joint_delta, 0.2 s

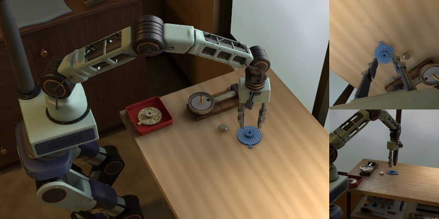R joints 34 50 21 72 -19 61 -79, 600 -232 875, 1 0 -100, -93 38 -1, 48. Torso joints 312. Camera -55 -1313 2273, 21 65 -73, 94 -34 -4

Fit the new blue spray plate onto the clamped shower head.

R499503499501499496501500
